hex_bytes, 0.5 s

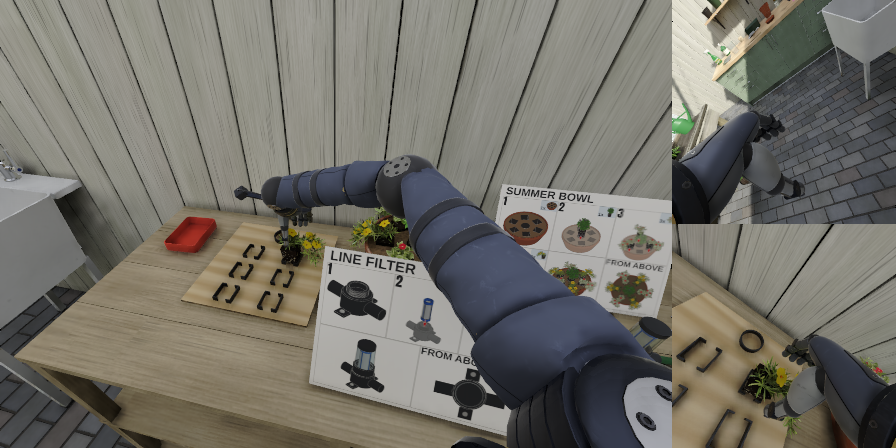R -128 523 647, -4 100 0, 20 1 98, 80, tips 15 -1 125, 21 94 126, 4 95 126, -13 96 122, -28 96 107. L -712 290 -158, 1 100 3, 99 -1 -12, 85, tips 15 3 124, 21 -97 125, 4 -97 125, -13 -97 122, -28 -97 106. Base. Head -32 37. Camera 644, 0 61 79, 100 0 0

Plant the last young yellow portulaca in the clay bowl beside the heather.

858806A2F8047FE7F741F7FF8468077F97D38068007DF8008007DC8007FF7E780B7FA7FC8028008008001DB800800800800800800800800800800800800800800800800800800800800
